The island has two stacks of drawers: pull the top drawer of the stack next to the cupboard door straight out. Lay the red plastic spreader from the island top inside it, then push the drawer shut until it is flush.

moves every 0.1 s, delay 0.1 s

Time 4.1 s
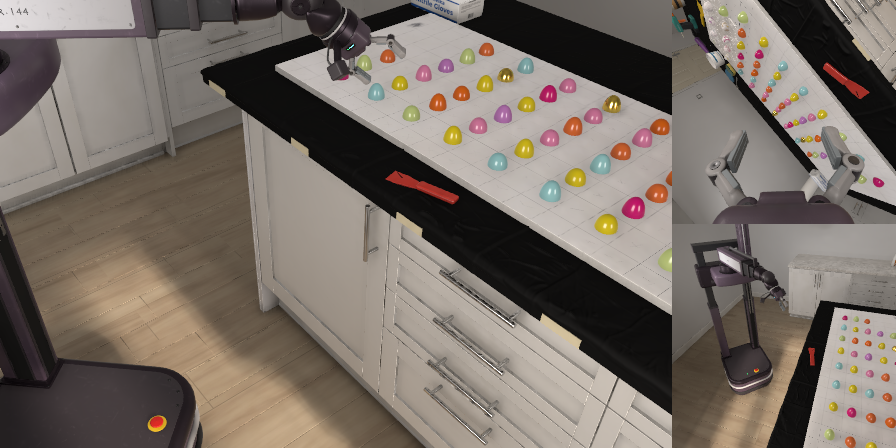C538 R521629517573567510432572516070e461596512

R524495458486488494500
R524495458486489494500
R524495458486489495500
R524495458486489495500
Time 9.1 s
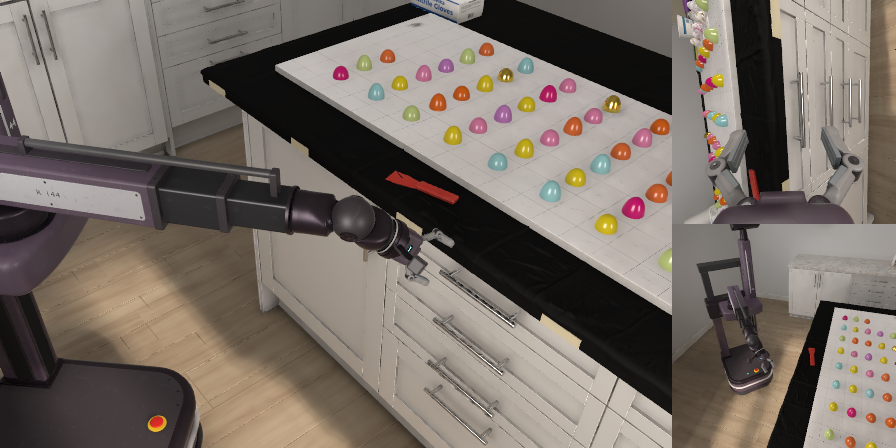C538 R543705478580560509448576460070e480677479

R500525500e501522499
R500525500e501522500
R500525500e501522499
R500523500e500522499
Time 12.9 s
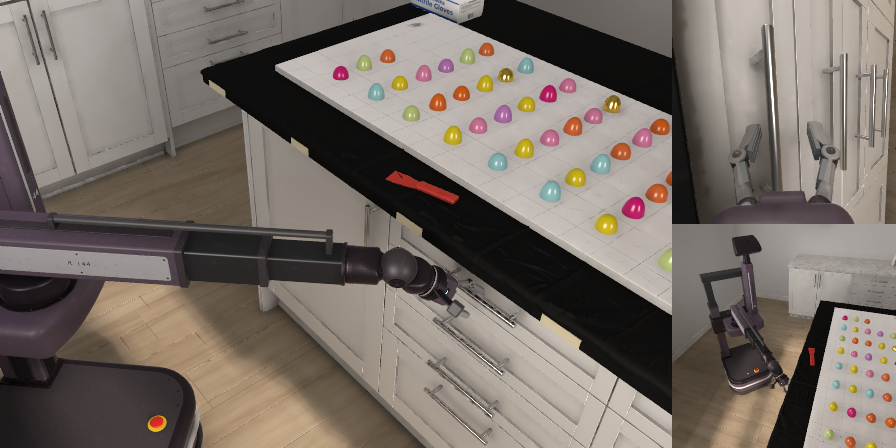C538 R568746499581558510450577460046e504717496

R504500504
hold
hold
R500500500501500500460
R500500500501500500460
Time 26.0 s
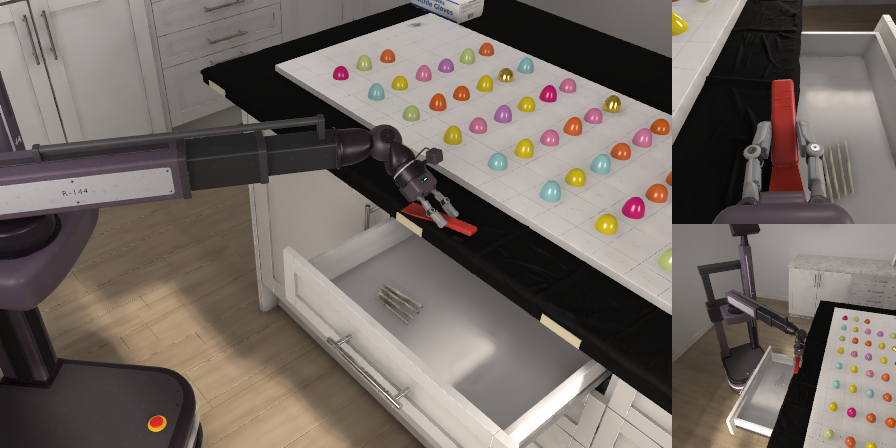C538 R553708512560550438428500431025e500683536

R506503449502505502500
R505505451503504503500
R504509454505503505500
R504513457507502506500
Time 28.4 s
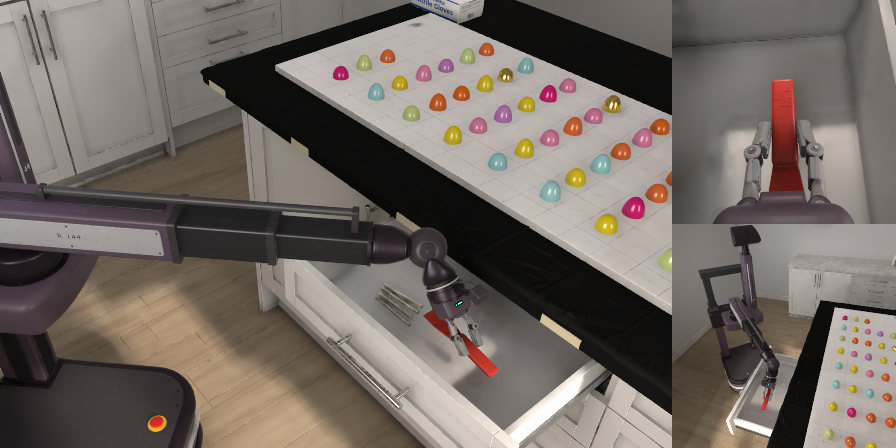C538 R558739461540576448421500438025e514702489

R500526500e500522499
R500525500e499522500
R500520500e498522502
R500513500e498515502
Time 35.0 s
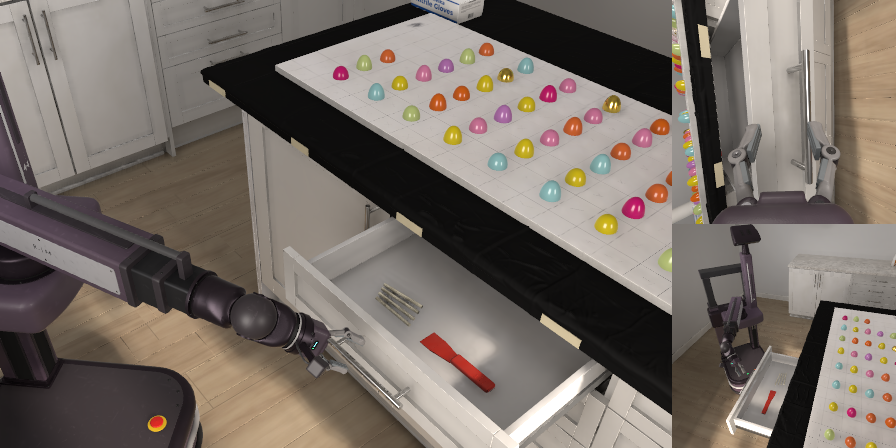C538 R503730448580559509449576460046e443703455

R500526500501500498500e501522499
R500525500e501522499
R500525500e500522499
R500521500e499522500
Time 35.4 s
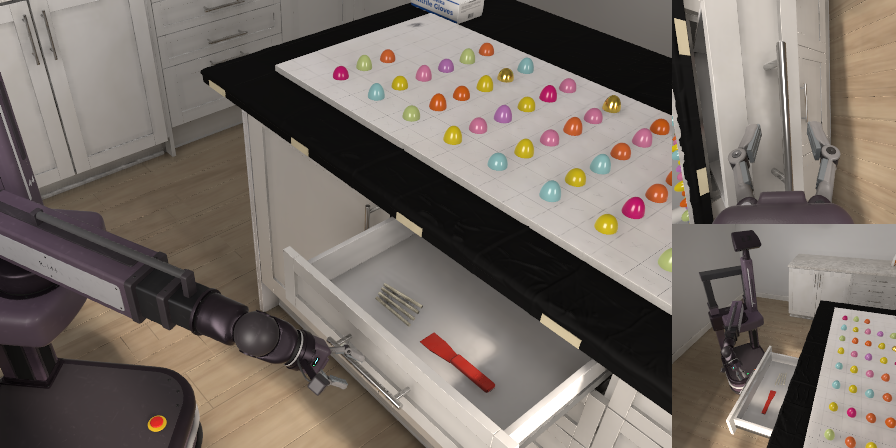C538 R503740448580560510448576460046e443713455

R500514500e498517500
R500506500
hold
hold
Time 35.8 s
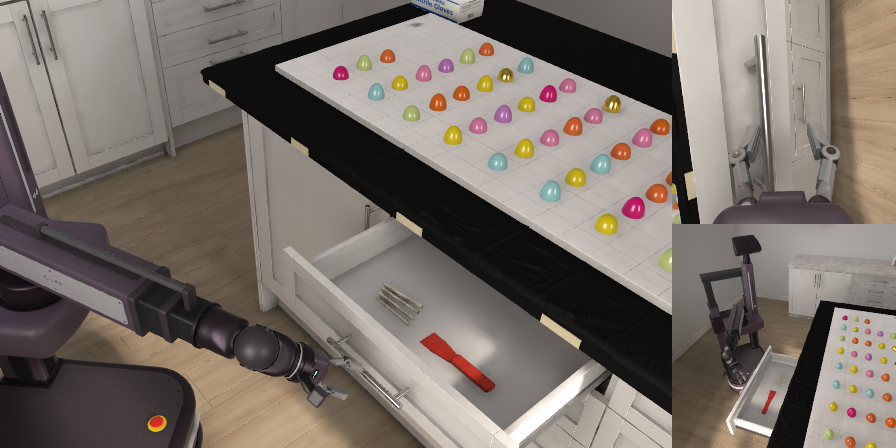C538 R503745448581558510450577460046e442717455

hold
R503501502
R506501504
R510501507499500500500
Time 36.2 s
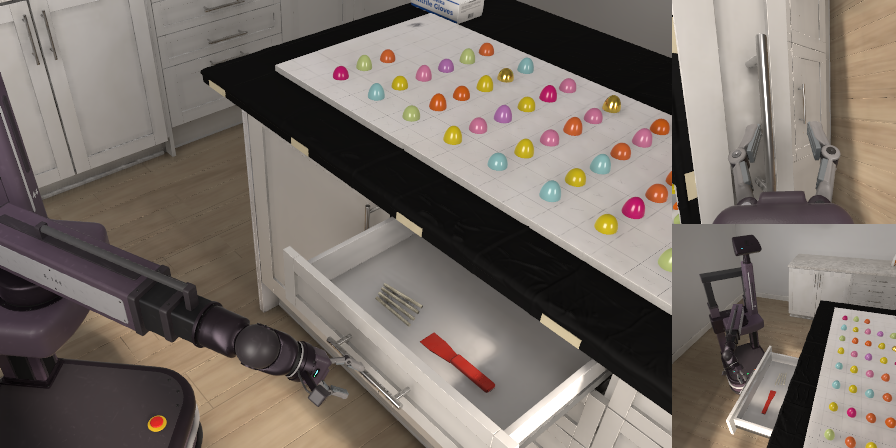C538 R505745449581558510449576460046e444717456

R512501509
R511501508
R507500505
R503500503
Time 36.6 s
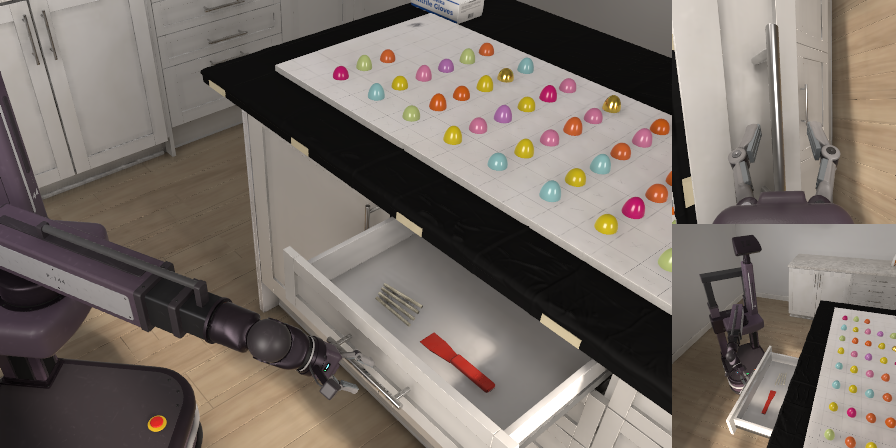C538 R509746452581558509449576459046e448717458

hold
hold
R500500500500500500460
R500500500500500500460
R500500500500500500460
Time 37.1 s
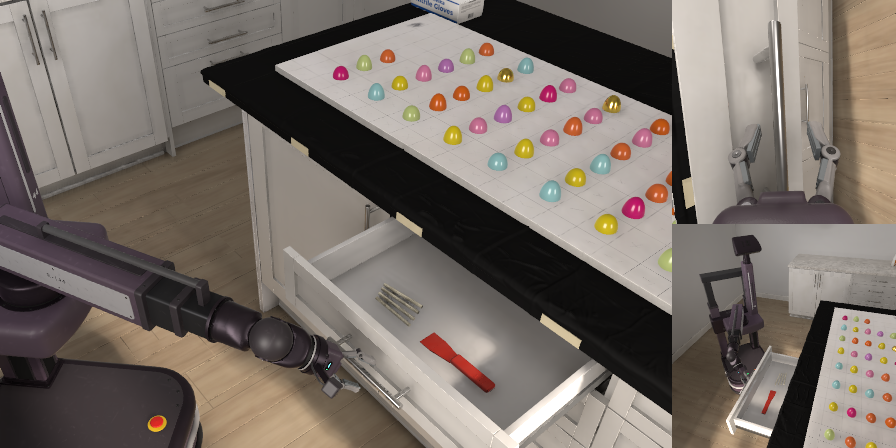C538 R509746452580559509449576460045e448717459

R500500500500500500460
hold
hold
hold
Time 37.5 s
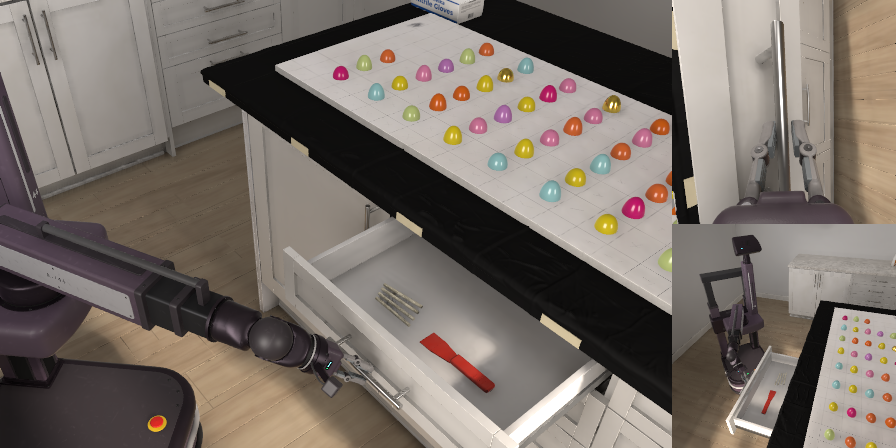C538 R509745452581558509450577460011e448717459

hold
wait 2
R502503501
R504503503
R508503506500499502500
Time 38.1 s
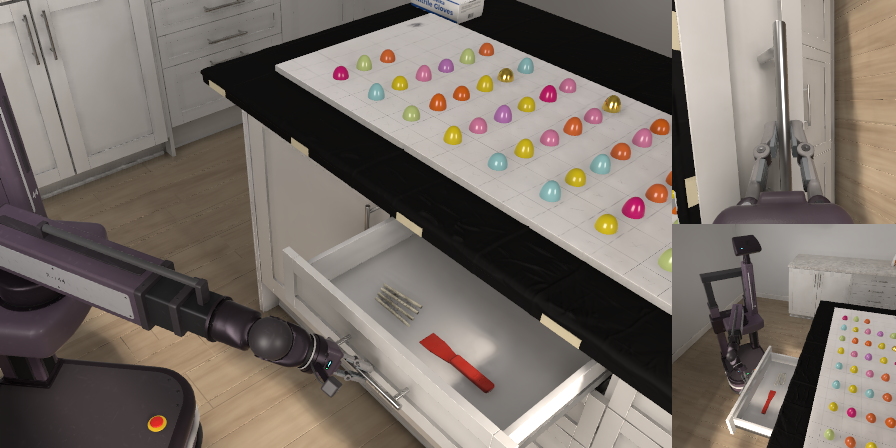C538 R509745452581558509450577460011e448717459

R513503510
R518503514
R522503517
R525503520
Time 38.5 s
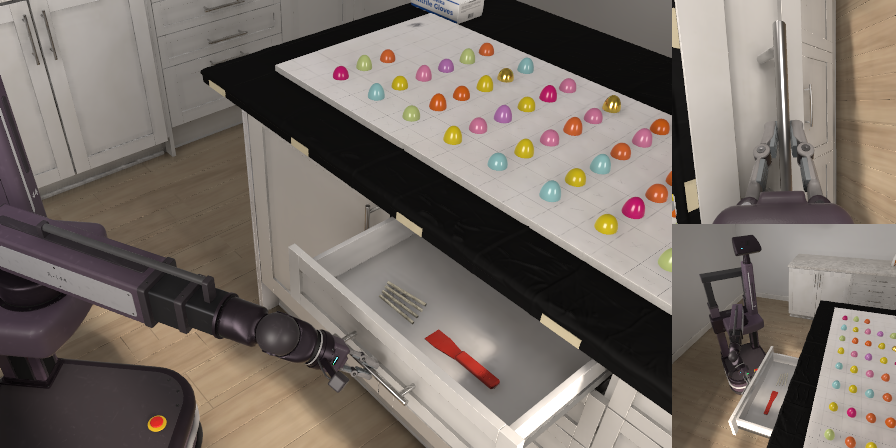C538 R514745456581558509450577460011e453717463

R528503522
R530503524
R532503526
R534503527
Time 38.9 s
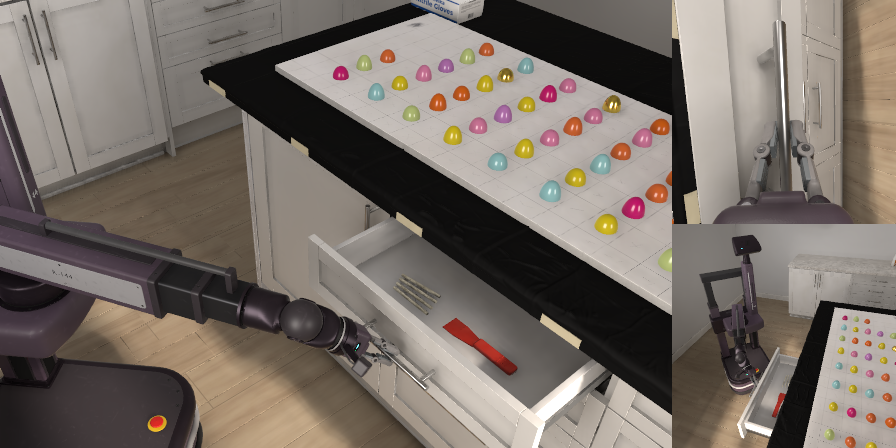C538 R525745465581558509450577460011e464717470

R535503528
R536503529
R537503529
R537503529
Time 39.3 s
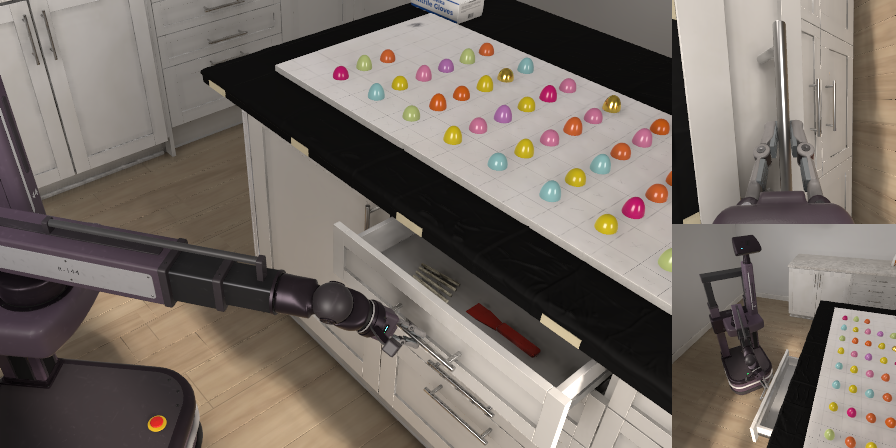C538 R539745476581558509450577460011e478717479

R536503529
R534503528
R533503527
R531503525
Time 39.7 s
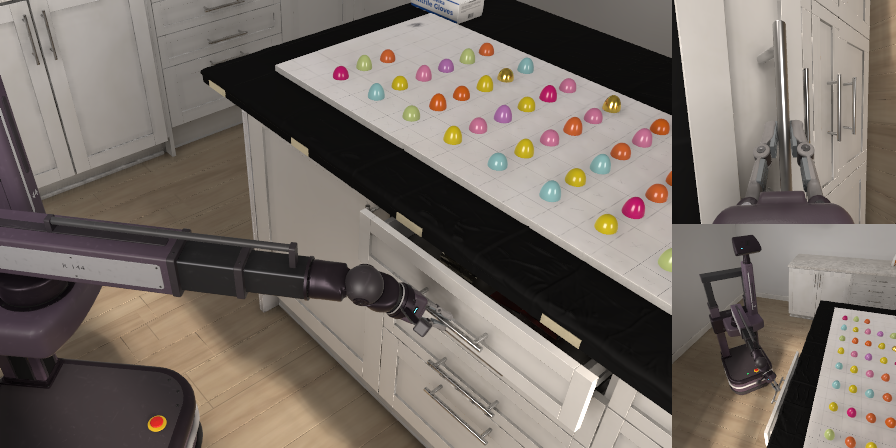C538 R553745487581558509450577460011e491717487

R528503523
R525503521
R522503518
R519503516
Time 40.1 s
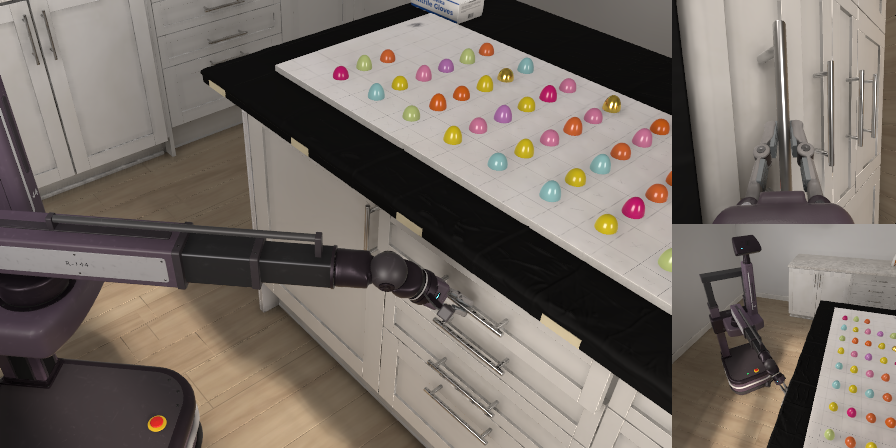C538 R564745495581558509450577460011e501717494

R516503513
R511503509
R505503504
hold
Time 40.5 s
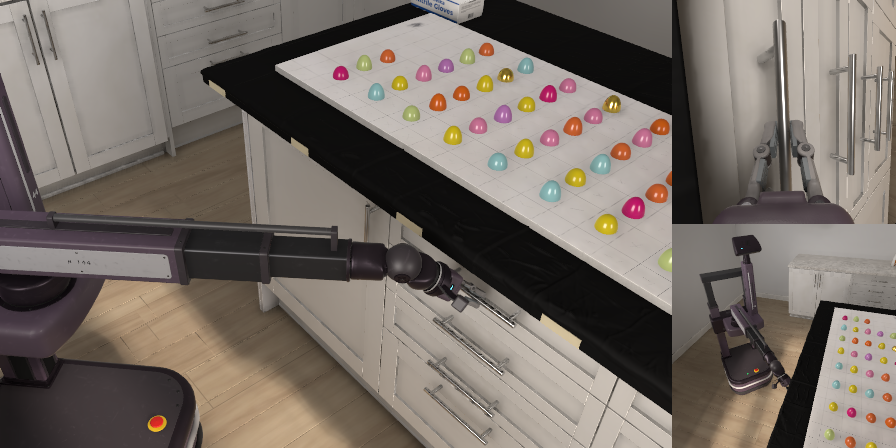C538 R569745499581558509450577459011e505717497

hold
R501502500500500500500
hold
hold
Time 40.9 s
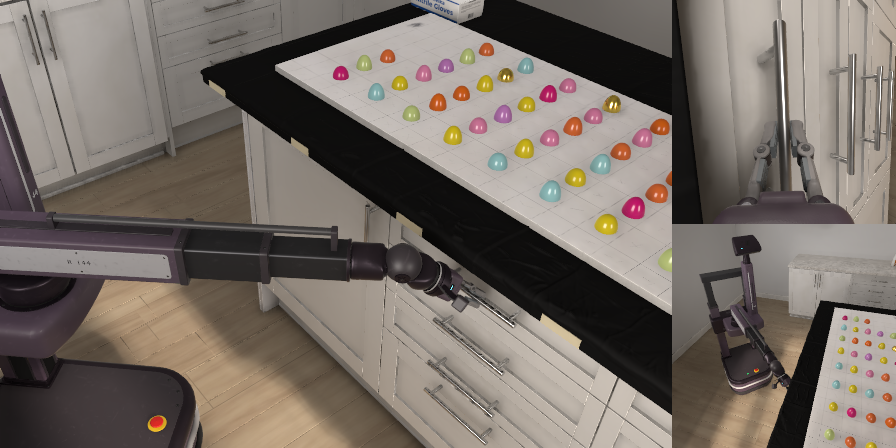C538 R569745499581557509450577460011e505717497

hold
hold
R501501500500500500500
hold
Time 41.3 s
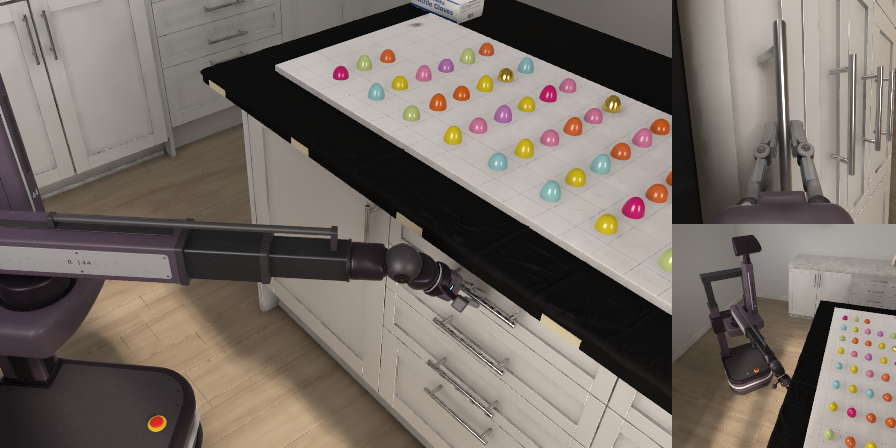C538 R569745499581557509450577460011e505717497

hold
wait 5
R500501500500500500535
hold
hold
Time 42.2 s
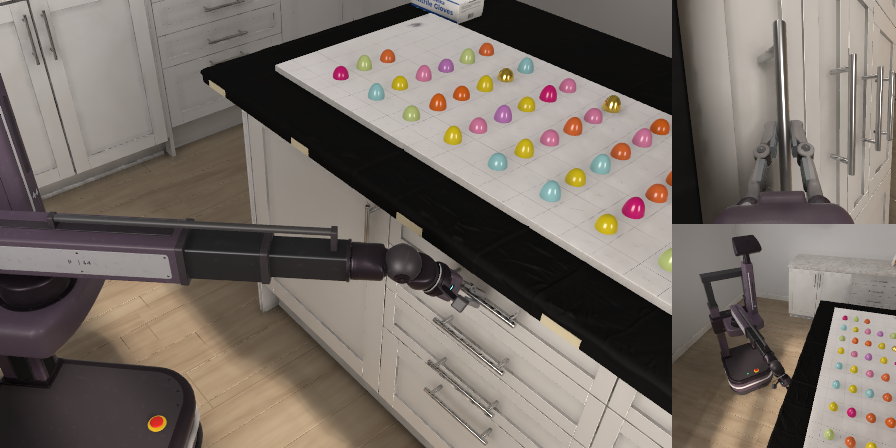C538 R569745499581558509450577460014e504717497

hold
hold
hold
R499500499
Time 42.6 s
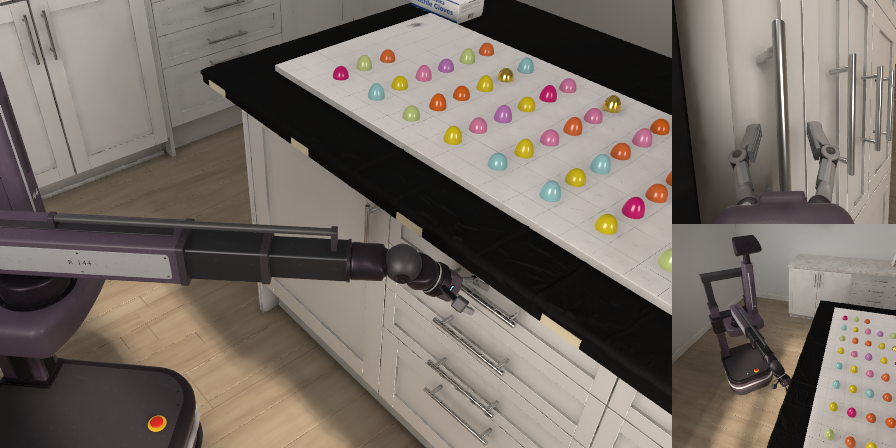C538 R569745499581558509450577460046e505717497

R494502496500499501500
R487502490500499502500
R477501481
R468500474500500500524
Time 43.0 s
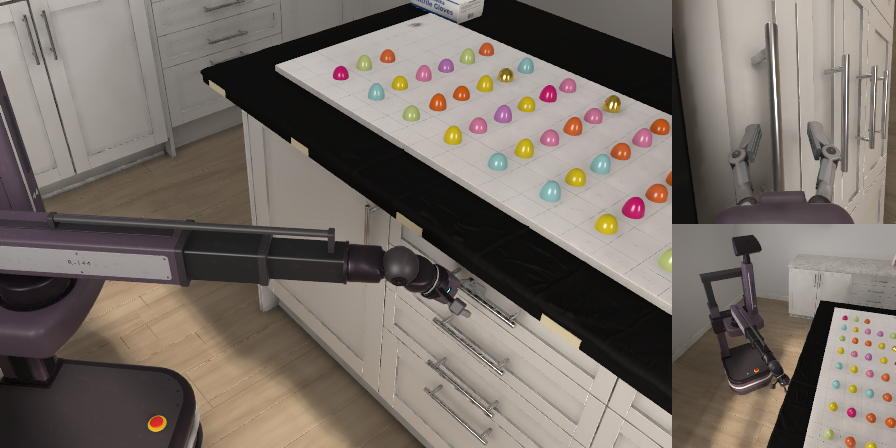C538 R565746496580559510449576459046e499717493

R464500471
R465500472
R472500477
R481500484
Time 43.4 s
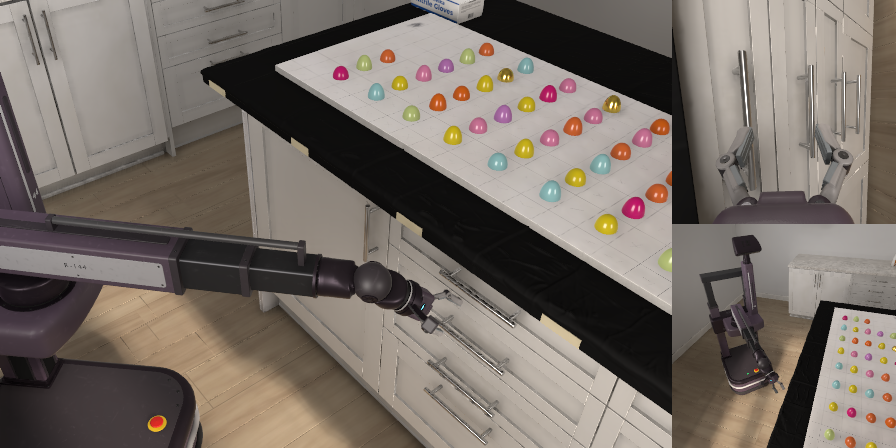C538 R550746484580559510450576459069e485717483

R491500493
hold
hold
hold
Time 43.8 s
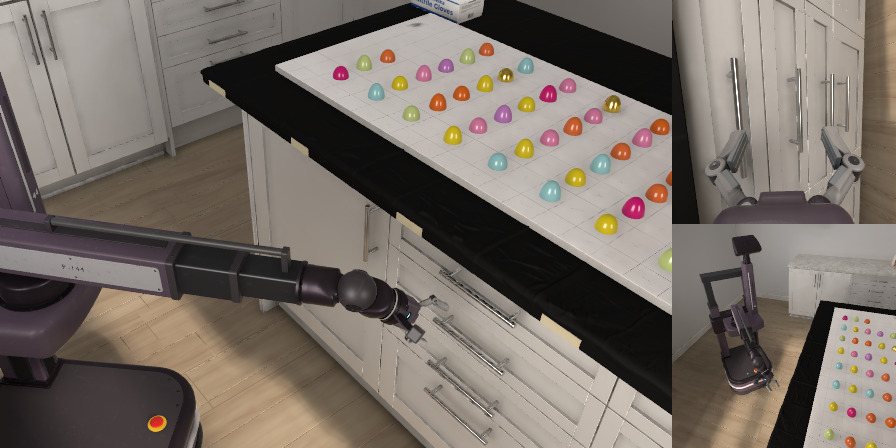C538 R546746481580559510450576459070e483717481

R500500500
hold
hold
hold
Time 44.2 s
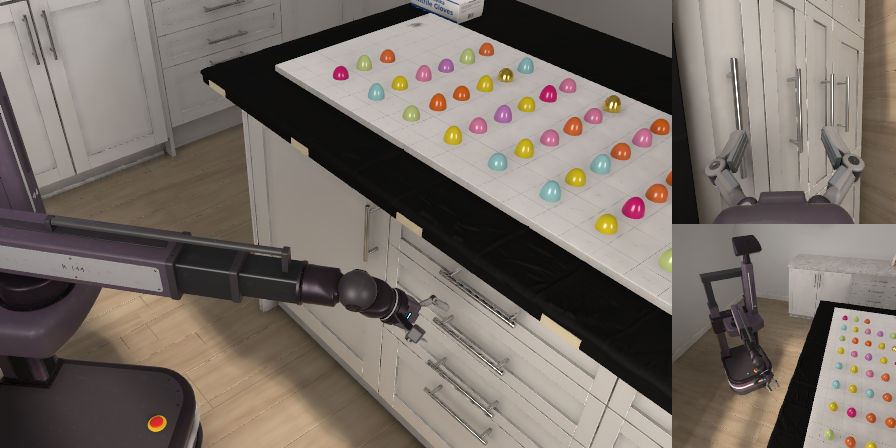C538 R546746481580559510449576459070e483717482

hold
hold
hold
hold
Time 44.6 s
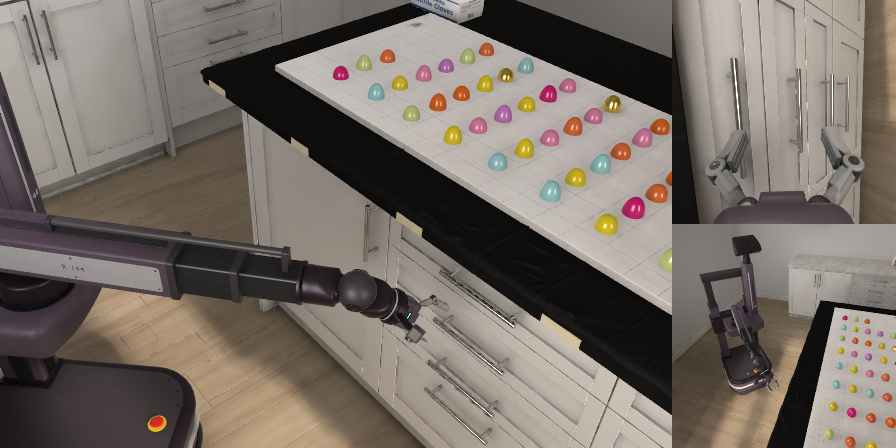C538 R546746481580559510449576459070e483717482

done
